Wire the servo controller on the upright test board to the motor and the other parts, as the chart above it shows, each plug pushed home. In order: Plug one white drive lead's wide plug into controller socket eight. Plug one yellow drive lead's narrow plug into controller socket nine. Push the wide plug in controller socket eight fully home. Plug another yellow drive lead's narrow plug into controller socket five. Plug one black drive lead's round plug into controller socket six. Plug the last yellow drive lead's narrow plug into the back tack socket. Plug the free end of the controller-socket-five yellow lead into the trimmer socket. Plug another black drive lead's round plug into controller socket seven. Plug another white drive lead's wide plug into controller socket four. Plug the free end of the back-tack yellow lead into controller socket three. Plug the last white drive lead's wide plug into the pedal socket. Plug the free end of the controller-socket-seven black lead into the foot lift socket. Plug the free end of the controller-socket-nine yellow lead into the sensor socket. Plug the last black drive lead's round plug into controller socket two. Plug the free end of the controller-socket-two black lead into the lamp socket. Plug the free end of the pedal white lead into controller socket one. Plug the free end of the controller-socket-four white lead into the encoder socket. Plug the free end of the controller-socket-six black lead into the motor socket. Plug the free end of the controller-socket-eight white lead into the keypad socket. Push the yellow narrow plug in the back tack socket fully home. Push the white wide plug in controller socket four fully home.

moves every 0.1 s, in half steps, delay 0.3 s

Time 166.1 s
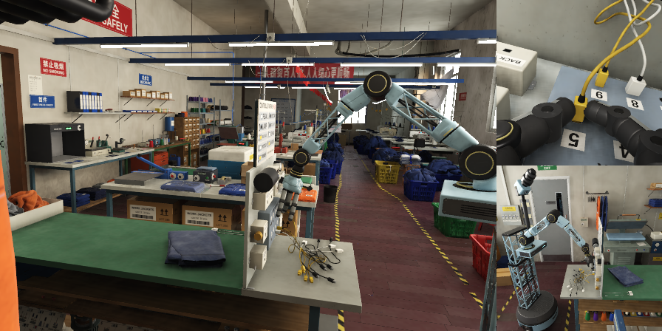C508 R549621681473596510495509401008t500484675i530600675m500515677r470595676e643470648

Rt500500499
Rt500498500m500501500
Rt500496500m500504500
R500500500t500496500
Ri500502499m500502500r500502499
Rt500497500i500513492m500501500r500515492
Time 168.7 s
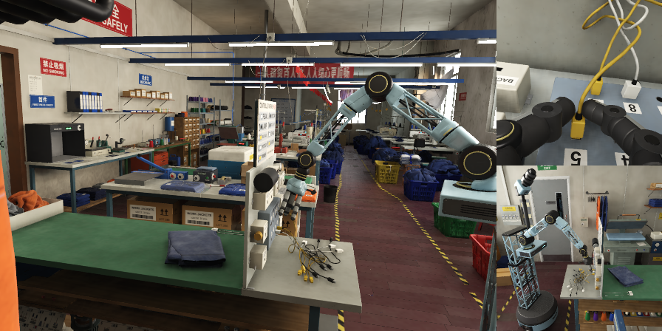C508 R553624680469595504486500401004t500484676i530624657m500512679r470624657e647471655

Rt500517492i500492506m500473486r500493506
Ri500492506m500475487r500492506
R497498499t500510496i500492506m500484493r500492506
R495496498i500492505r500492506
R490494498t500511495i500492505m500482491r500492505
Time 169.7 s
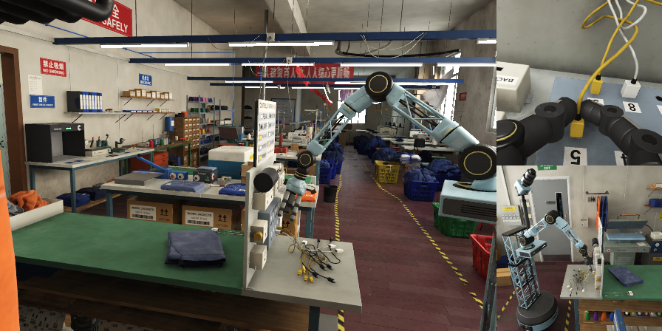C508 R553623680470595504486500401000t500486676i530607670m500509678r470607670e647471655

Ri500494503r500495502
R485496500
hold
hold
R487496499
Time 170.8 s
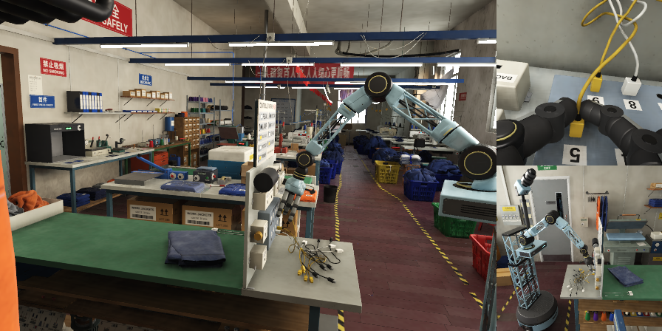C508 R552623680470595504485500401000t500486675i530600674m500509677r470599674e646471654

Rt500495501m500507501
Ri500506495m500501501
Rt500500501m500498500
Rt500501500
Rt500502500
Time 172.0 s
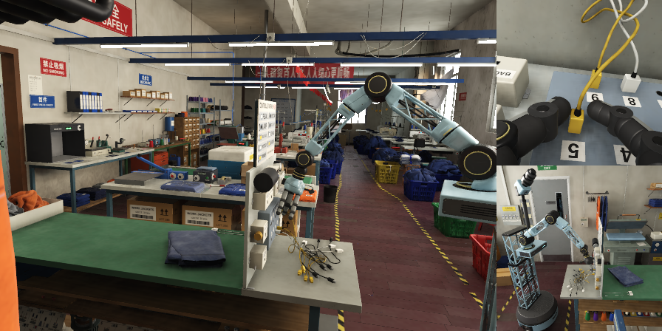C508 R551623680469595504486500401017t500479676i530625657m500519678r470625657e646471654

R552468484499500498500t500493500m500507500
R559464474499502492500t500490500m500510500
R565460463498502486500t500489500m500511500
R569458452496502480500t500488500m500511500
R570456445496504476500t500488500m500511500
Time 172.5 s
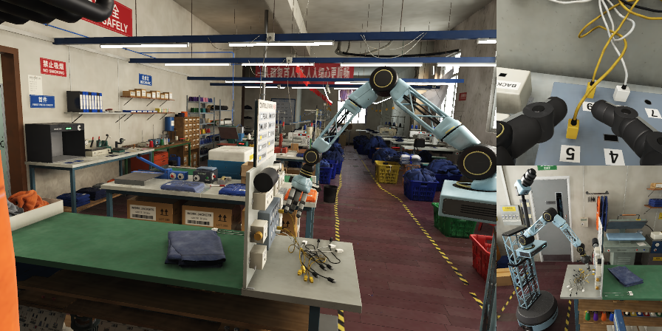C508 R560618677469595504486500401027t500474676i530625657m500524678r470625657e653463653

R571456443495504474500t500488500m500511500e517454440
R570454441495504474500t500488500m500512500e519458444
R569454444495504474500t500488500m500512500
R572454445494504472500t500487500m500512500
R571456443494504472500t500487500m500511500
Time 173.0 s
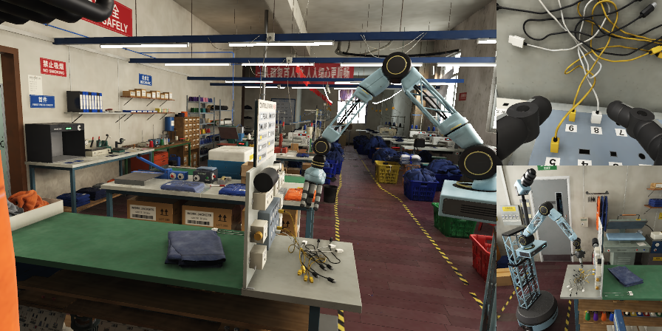C508 R581606663488599502483500402063t500456676i530625657m500542678r470625657e661447638

R568456442494504472500t500490500m500509500
R567458444494504472500
R560462452494504476500
R546472465495504483500
R531482476496502486500
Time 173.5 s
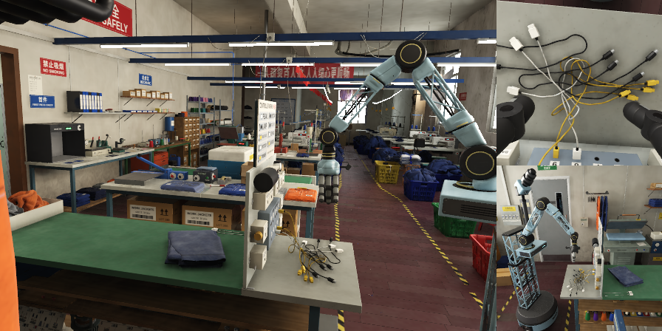C508 R600594648510599498479500402096t500439676i530625657m500559678r470625657e669439628

R512492488
hold
R500500500
R500498500499500498500
hold
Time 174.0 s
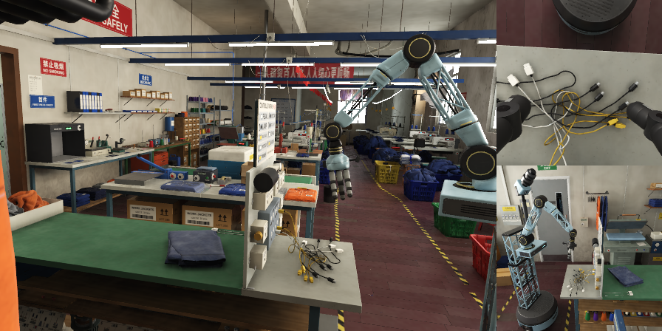C508 R609589641521598495477500403099t500438676i530625657m500560678r470625657e671436625

R500500500
R500504500500502500500t500504500m500499500
R495514498499508503500t500507500m500495500
R486528493500516504500t500510500m500492500
R474550485500528509500t500510500m500490500
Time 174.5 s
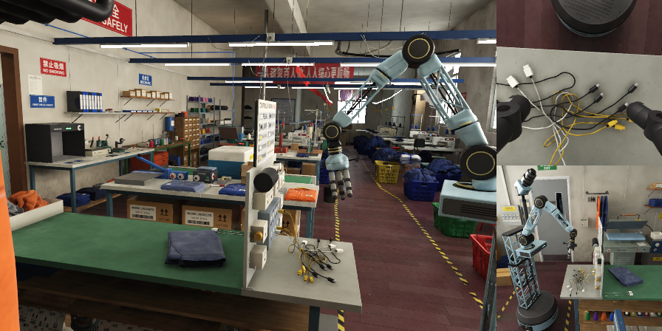C508 R609589641522597495477500403099t500438676i530625657m500560678r470625657e671437625

R462572477501540513500m500489500
R456584475502548514500t500505500m500489500
R455590472503552516500t500507500m500488500
R454592470504552518500t500509500m500488500
R454592470505552517500t500511500m500488500
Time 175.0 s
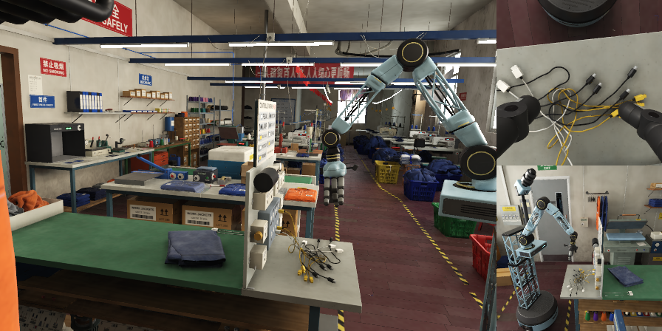C508 R604599638515598491458498409078t500449676i530625657m500550678r470625657e665441627

R454592470507552516500t500512500m500489500e431548462
R454592470509554516500t500512500m500489500e427552447
R453592468511554515500t500512500m500494500e424558435
R451592469513552514500t500501499m500498499e421566423
R451592469515552513500t500507498i500498501m500489497r500498501e421572410
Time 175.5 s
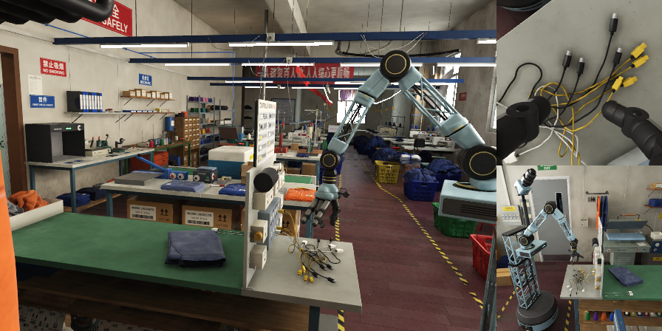C508 R591624630498600492421493439049t500460676i530625657m500532678r470625657e647453624

R450588470514550511500t500502500i500499500m500498500r500499500e428578401
R444574477512542508500t500504501i500501499r500501499e440578402
R442560486511530506500t500501500i500502499m500500501r500502499
R450546496507516506500t500508498i500497503m500488496r500497503
R466538502503506503500t500502500i500499501m500501500r500499501
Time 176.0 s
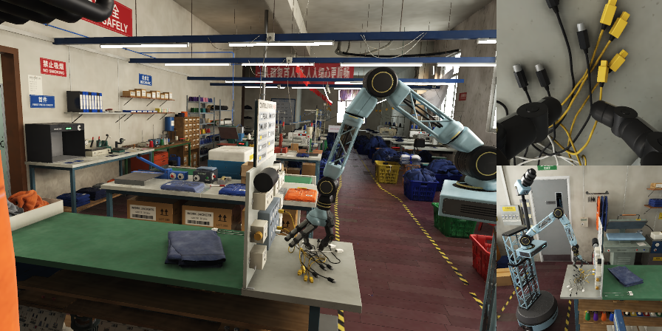C508 R576650622487599508402488486028t500471675i530623658m500522677r470623658e624476598

R483528505r500501499
R495520502501500502500i500502498
hold
R500502500
hold
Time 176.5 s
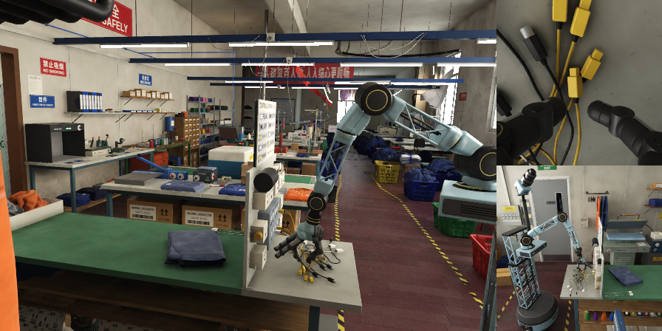C508 R567661621487598513401487497023t500474675i530623658m500521677r470622660e618486592

hold
R502502499502506499500t500501500
R502508499504514498500
R498512496505520498500
R498512496507520497500
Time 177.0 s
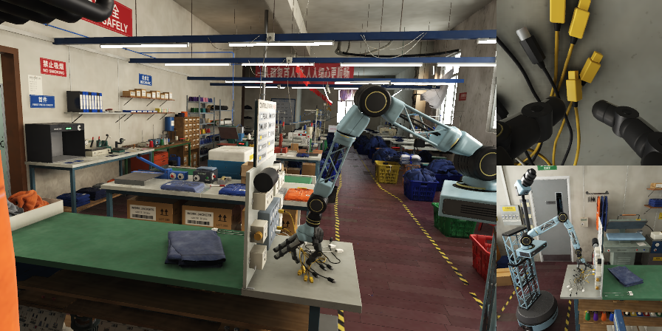C508 R567662621486598514401486497027t500474676i530625657m500524678r470623658e617488590

R498510496507518495500
R500510496507516495500
R497510497505512498500
R499510498
R500510500500502500500
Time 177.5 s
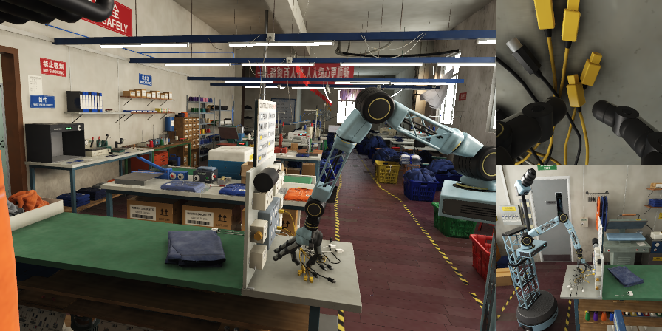C508 R567665621491598520401489512026t500475676i530625657m500524678r470623658e616493579

R501510502
R501510502
R500510500
R502508499
R500498500t500499500
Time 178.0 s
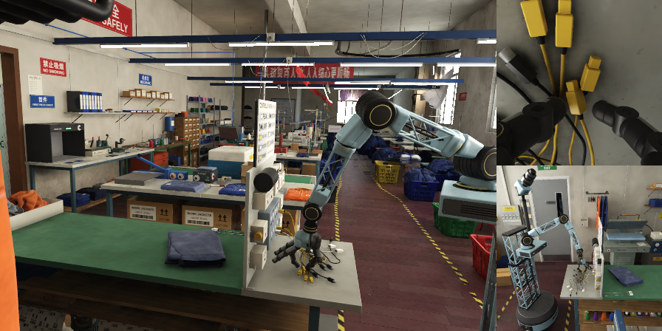C508 R567668621494597522402490518026t500475676i530625657m500524678r470623658e615498574

hold
hold
hold
hold
Rt500499501
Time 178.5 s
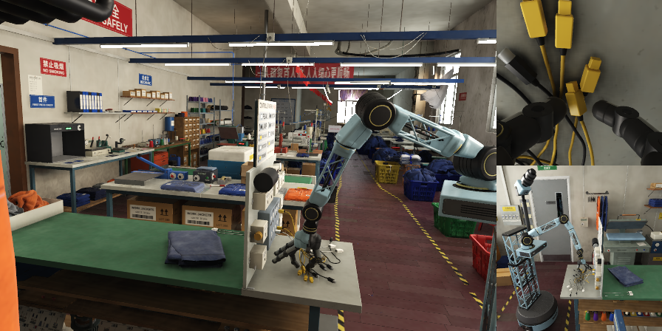C508 R566668620494597522402490517026t500475675i530625657m500524678r470623658e615498574

R502502499
R502504499
R500506500t500501500m500498500r500501499
R500506500t500504500m500496500
Rm500496500
Rt500504500m500496500r500502498
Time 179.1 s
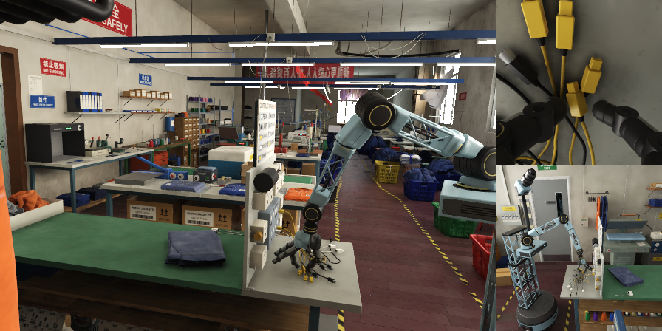C508 R567668620494597522402490518025t500475676i530625657m500524678r470623658e615498574

R498504501501500502500t500504500m500496500
Rt500499500m500496500
Rt500499500m500495500
Rm500495500
Rm500495500
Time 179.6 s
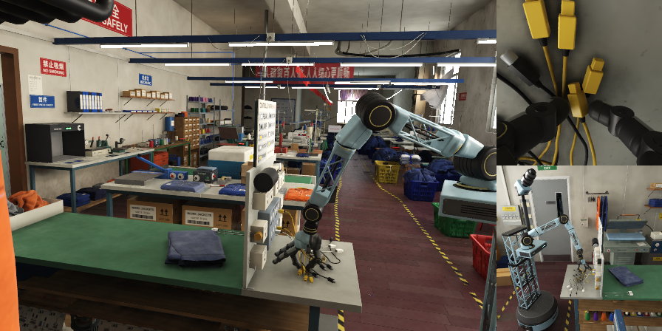C508 R567668620494597522402490517016t500479676i530625657m500518678r470622659e615498573

Rm500499499
Rt500505499i500497503m500493497r500501499
Ri500494505m500493497r500499501
Ri500493506r500498501
Ri500494505r500498501
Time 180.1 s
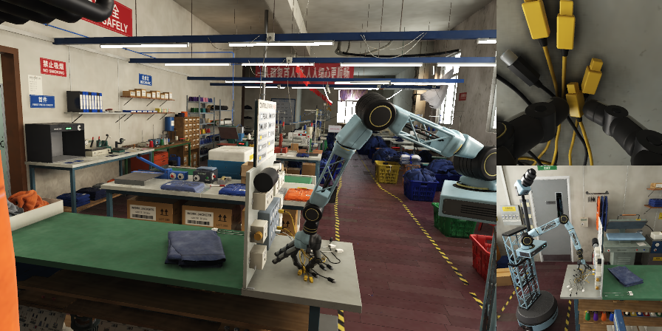C508 R567668620494597522402490517013t500478675i530625657m500514678r470622659e615498573

R498500501t500503499i500495504m500497499r500499501
R498494501r500496503
R498486501t500503499r500495504
R501472502t500503499m500497499r500498502
R500464500t500504500i500498501m500496499r500497502
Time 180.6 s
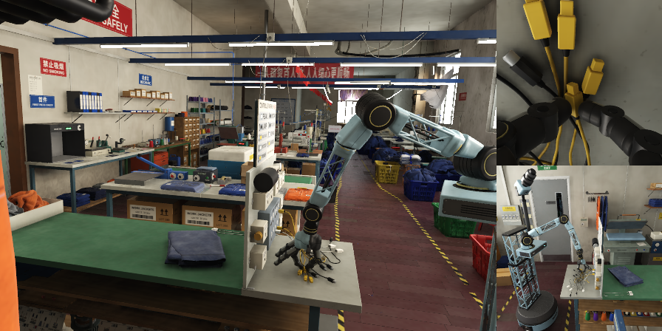C508 R567668620494597522402490517006t500480675i530617664m500509676r470620661e615498574

R500464500t500504499i500497502m500495498
R502472499t500505499i500496503m500493498r500498501
R500484500t500506498i500496503m500491496r500496502
Rt500506498i500495503m500490496r500495503
Rt500507498m500488495r500494504
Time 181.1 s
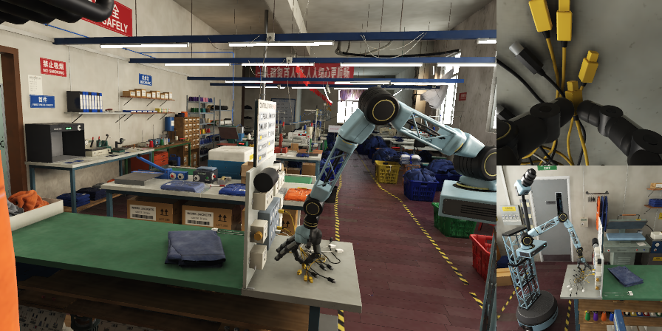C508 R567661620493597522402489517002t500483675i530613666m500508676r470613666e618491573

Rt500507497i500496502m500487494r500495503
Rt500508497i500496502m500485493r500495503
Rt500509497i500496503m500484492r500495503
R503498501500498500500t500509497i500495503m500483491r500495503
R513496501497494499500t500510496i500495502m500481490r500496502
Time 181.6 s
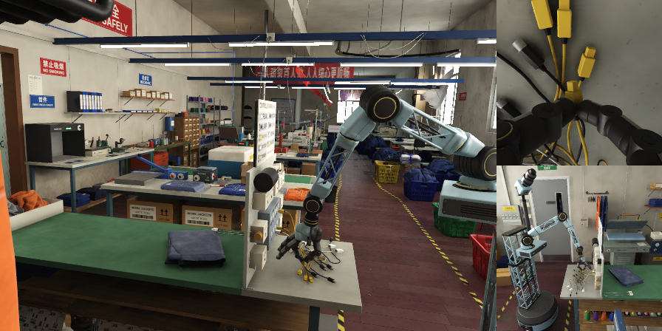C508 R567659620493597522402489517000t500485674i530606670m500507677r470606670e618491573

R526494500495486498500t500511496i500496502m500480490r500496502
R546492500493476499500i500496502m500479489r500496502
R558490498490470498500i500496502m500478488r500496502
R568492501489464494500
R571494504488460492500i500497501r500497501
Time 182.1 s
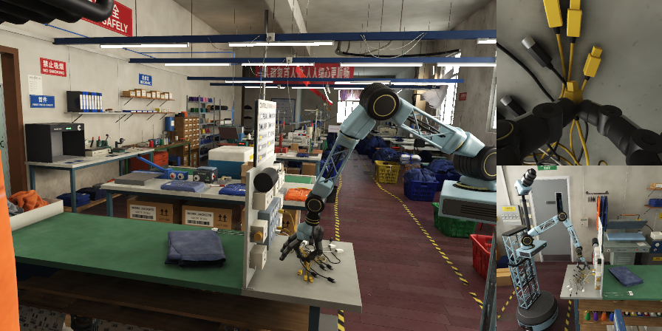C508 R570659620493598520401491510000t500485674i530600674m500508677r470600674e619486580

R574496509487456490500
R573498512487454490500
R573500516486452489500
R571504517485452487500
R566506521487456486500
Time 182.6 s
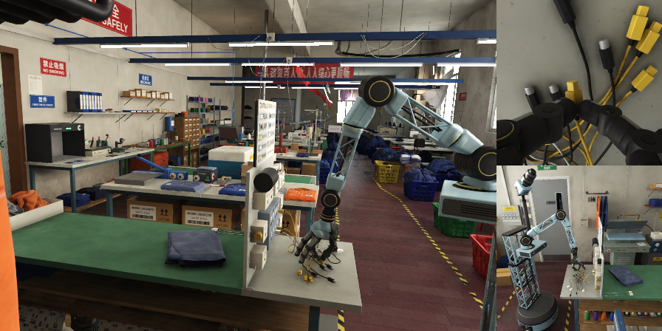C508 R589657621493599508403495474000t500486674i530595676m500508677r470595676e624476605

R562508523489458485500
R554512524492460486500
R548516525494464485500
R542520525496470486500
R534520522497474488500
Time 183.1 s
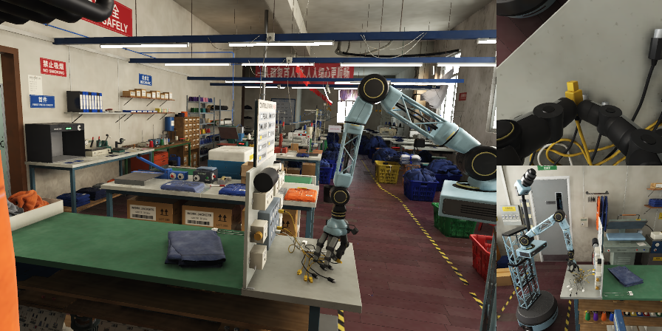C508 R607658626504600497422501437000t500486674i530595676m500508677r470595676e629476627

R524520516498482490500
R516520511499490494500
R509516505
R503510501501500497500m500477487r500499501
hold
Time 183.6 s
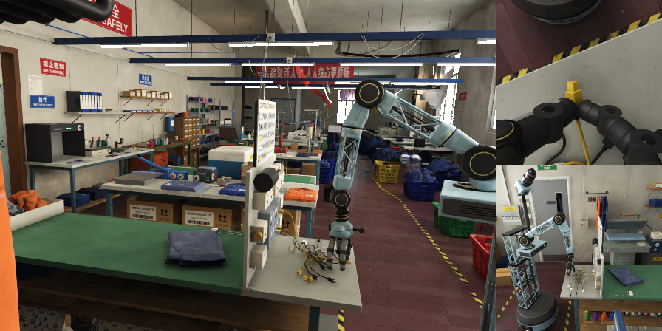C508 R616663631515599496440506420000t500486674i530595676m500508677r470595676e627482634

R500502500502500499500
hold
R502500499
hold
hold
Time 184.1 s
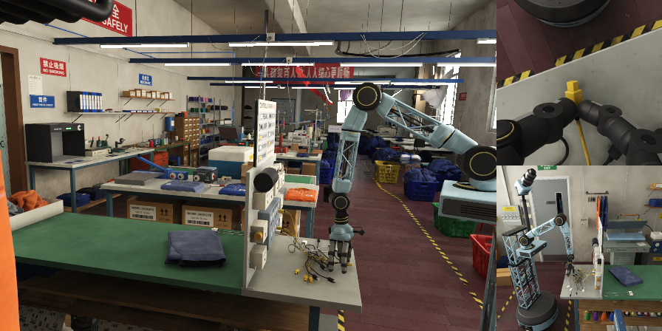C508 R617665632517599496441507420000t500486674i530595676m500508677r470594677e626483633

hold
R500504500503500497500
R500510500507500495500
R498512496508500494500
R498508495
R497504497
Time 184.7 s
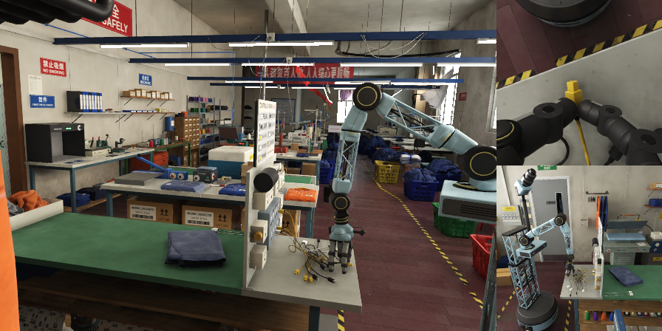C508 R617666632518598498441509420000t500486674i530595676m500508677r470594677e624484629

R496506495
hold
R498504496503500497500
Rt500510496m500476486
hold
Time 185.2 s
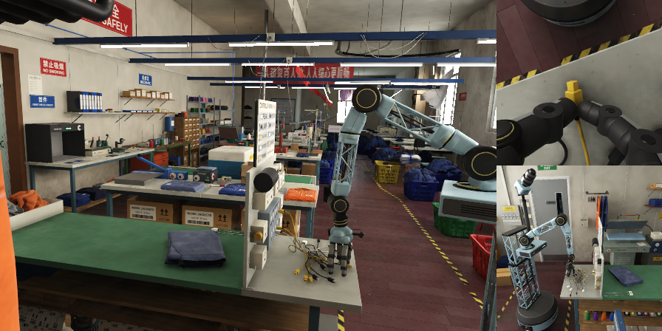C508 R616667631519598500441512420000t500486674i530595676m500507677r470594676e623485626

R499504498t500507497m500482490
R498504496t500502499m500494497
R496504495t500499500m500501500
R496498495
R498488496t500499500m500501500
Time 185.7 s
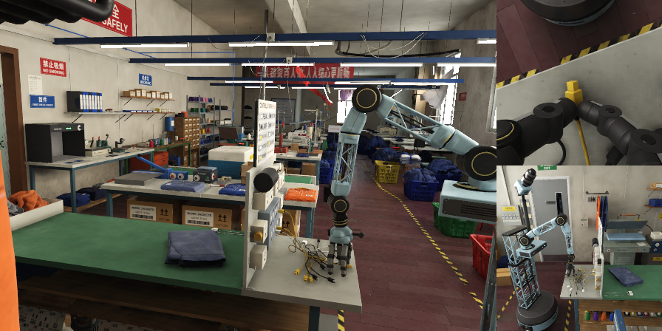C508 R616667631519598501441512420000t500485674i530595676m500508677r470594677e623485626

R499470498m500501500
R500458500t500497500m500503500
R500468500t500492500i500510495m500509500r500510495
Rt500491501i500517491m500511500r500519490
Rt500494501i500517490r500523486
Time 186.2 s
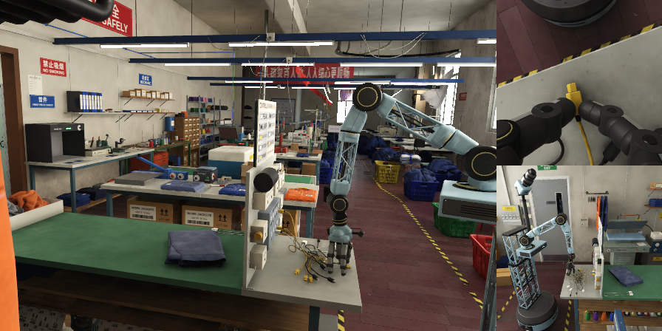C508 R615663630520598501441513420002t500484674i530595676m500509678r470594677e625481624

Ri500516490
Rt500500501i500513491r500510492
Ri500510492r500508494
Rm500501500
Ri500503497r500503497
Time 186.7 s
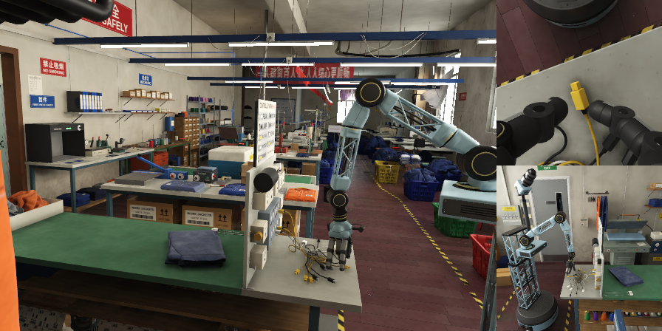C508 R615660630520598502441514420021t500476675i530617663m500520678r470617663e626479624

Ri500504496r500501499
Rr500502498
R500500500500506500500i500505496r500504496
R497500497501518502500i500503497
R492500492501538502500
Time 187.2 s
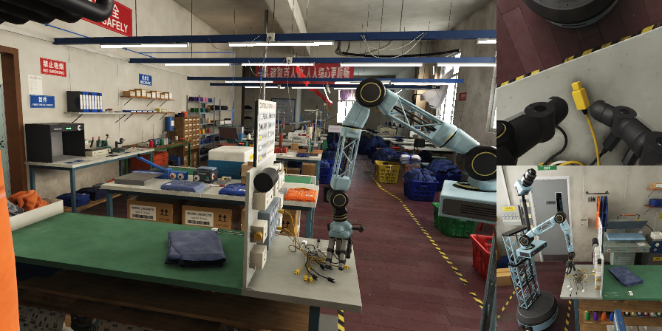C508 R615660630521598502441514420022t500476676i530621660m500521678r470622660e626479624

R489500490502558504500e502500505
R487500486502572504500r500504496
R486500484503578503500
R486500484503580503500r500503497
R486500484503580503500
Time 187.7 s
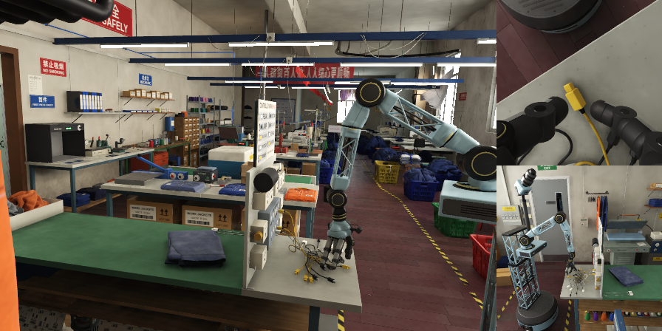C508 R614661628519598497422513439022t500476676i530624657m500521678r470622659e626479624

R486500484503578501500
R486500482503578501500r500503497
R486502482504580500500
R484500483504580500500
R480500485504580498500
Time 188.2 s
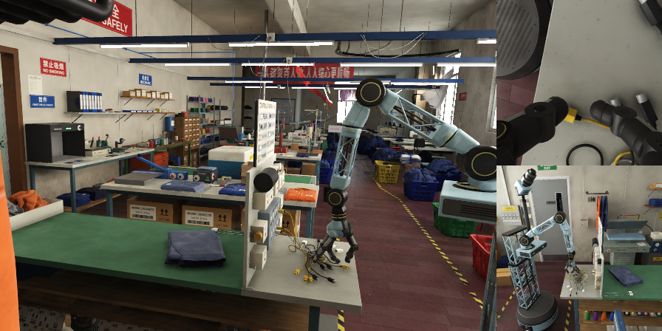C508 R610661623511599489402513516022t500476676i530624657m500521678r470621660e626479624

R474500485504578498500r500503497
R466500487504578498500
R461500486504578498500
R458500488501580497500r500503497
R455500487501580497500e483510442
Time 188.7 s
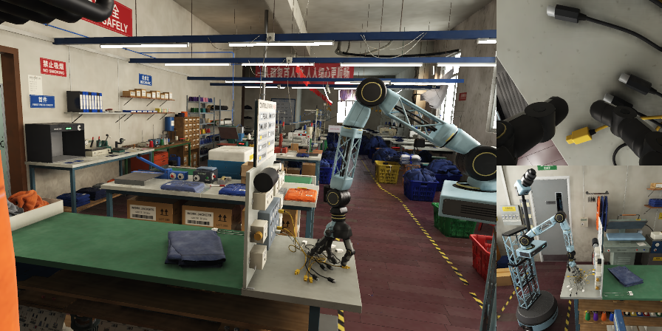C508 R605661619504599488435512575022t500476676i530624657m500521678r470620661e625479620

R456500489501580497500r500503497
R457502486503578497500r500506494
R458502488500578496500
R456500489498578496500
R458500488498578496500
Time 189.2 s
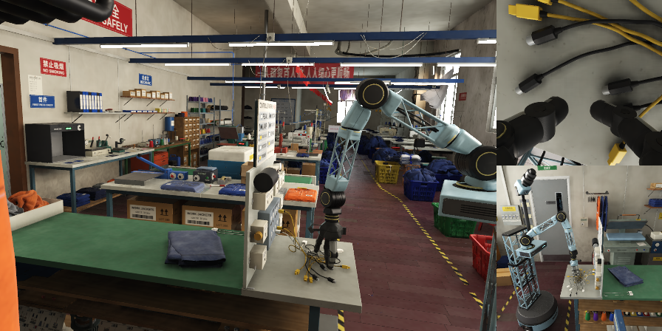C508 R592661616498599489512511599022t500476676i530624657m500521678r470618663e620482601

R459502487498576496500
R465508489499562498500
R473516494499546498500
R488518497500526500500
R493516499501510502500e494516492
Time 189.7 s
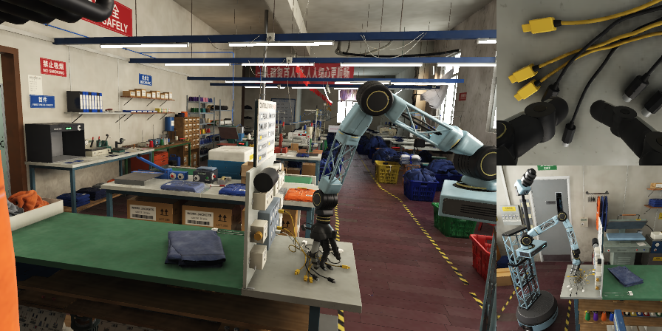C508 R582661613496599490570510570022t500476676i530624657m500521678r470619662e618486587

R500510500e496510495
R502504499500500500500e498504501
hold
hold
R500490500
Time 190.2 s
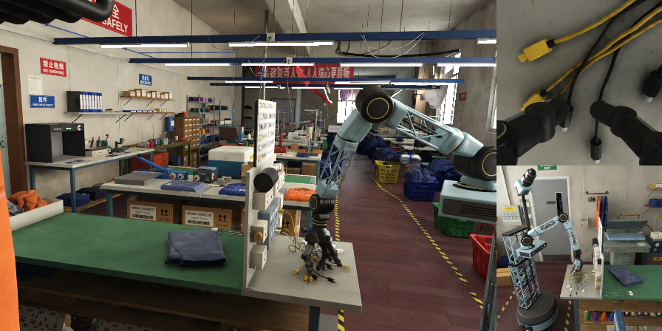C508 R578665612494599491585510552022t500476676i530624657m500521678r470619662e616491582

R496482502498504496500t500502500m500499501
R486480504494512485500t500505500m500496501
R477490503490520476500t500505500
R479510503491518480500t500505500m500494500
R488524503494512487500t500505500m500494500
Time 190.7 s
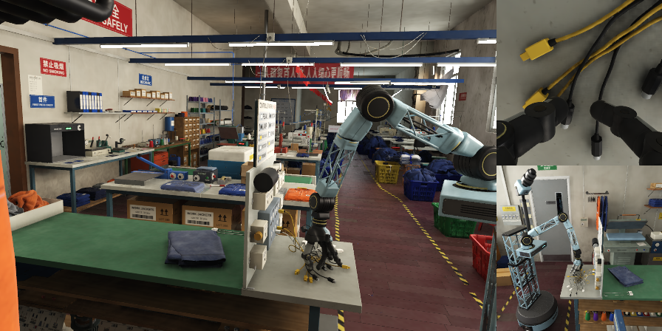C508 R577663612496599490586509550021t500477676i530624657m500521678r470619662e616492579

R496526502t500504498i500499501m500493497r500505496
R500520500t500501500i500501500m500498500r500506495
R500512500t500502499i500500501m500496498
Rt500506498i500495504m500490496r500500499
Rt500499500i500499500m500501500r500501499
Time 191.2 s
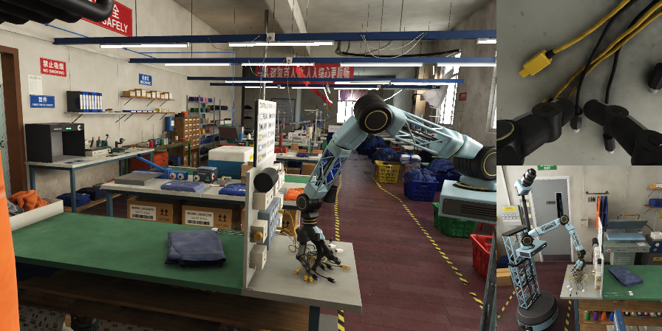C508 R574666612507599485592499540005t500484675i530624657m500512677r470620661e613501576

Rt500502499i500499500m500497499r500499500
Rt500499501i500503497m500505502r500502498
R500504500498502501500t500501500i500501499m500499500r500501500
R502508499t500504499i500498502m500494498r500496504
R500508500t500506498i500495505m500490496r500492506
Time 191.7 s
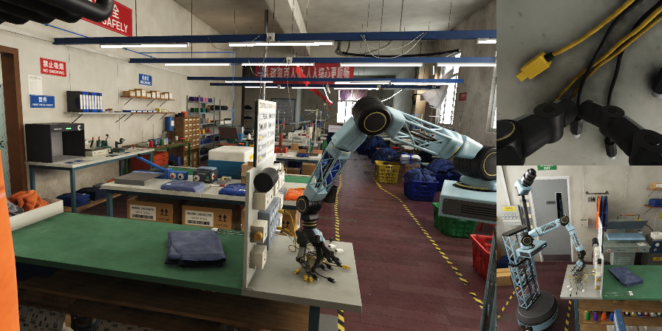C508 R574667612507599485592500540000t500486675i530622659m500509676r470623658e613502577

R500506500t500499501i500502499m500504502r500502499
R500506500
R500506500t500498501
R500506500
R502506499
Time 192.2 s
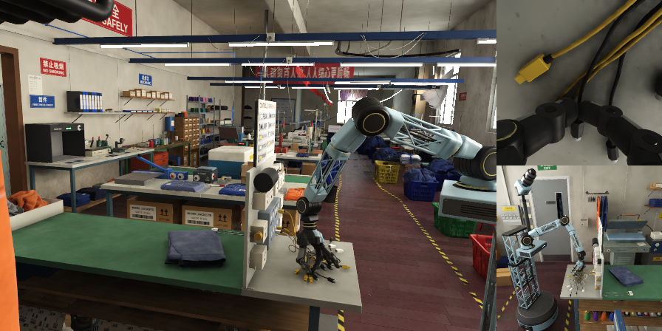C508 R574669612507598484592500539000t500487675i530622659m500509677r470621660e612503578

R500500500
hold
R500500500t500498501
hold
hold
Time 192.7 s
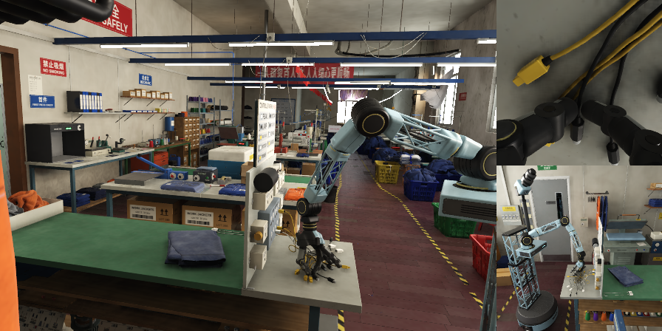C508 R574670612507598484592500539003t500486675i530624657m500512678r470624657e612503578

hold
R502500499
R502498499
hold
hold
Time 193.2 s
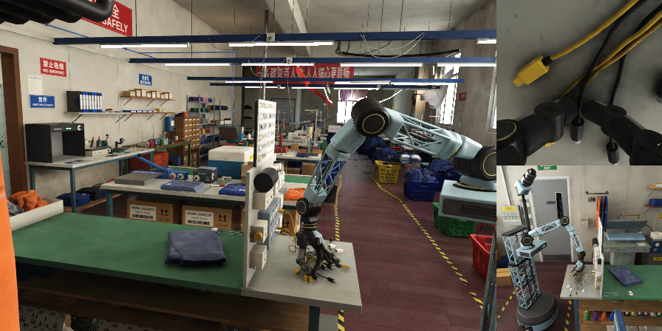C508 R574670612507598484592500539003t500486676i530624657m500512678r470624657e612503578

hold
R505500502
R514500503
R525500507
R532500508t500501500
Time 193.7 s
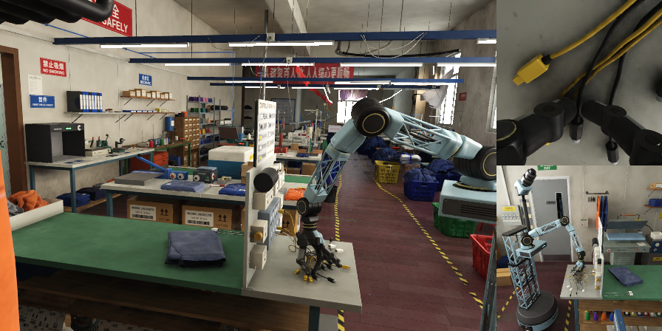C508 R574670612507598484592500539004t500485676i530624657m500512678r470624657e612503578

R534500509t500501500
R532500508
R527500508
R519500505t500501499
hold
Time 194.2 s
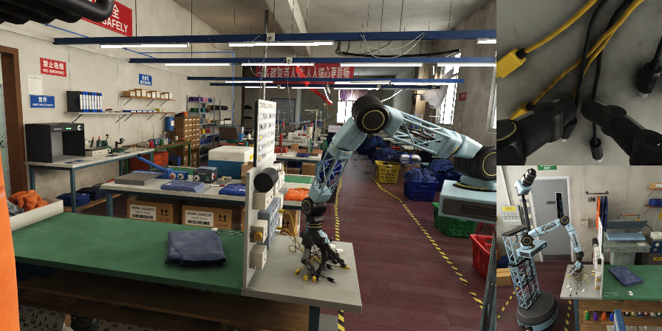C508 R581670614506599484592500539004t500485676i530624657m500512678r470624657e613500582

hold
R500500500
Rm500501500
R500498500t500498500m500503500
R500490500t500494500m500507500
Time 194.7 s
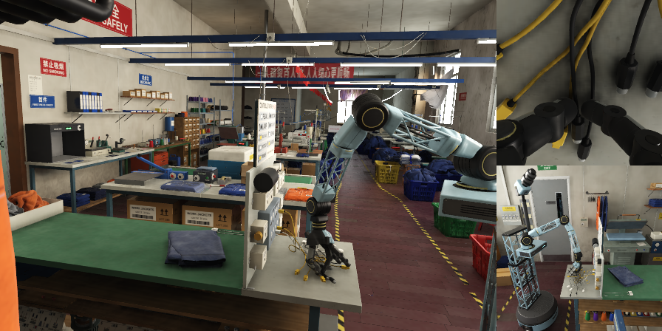C508 R585670614507598484592500539003t500486675i530624657m500512678r470624657e613499583

R497480499t500491500m500509500
R497476499t500491500m500508500
R497478499
hold
hold
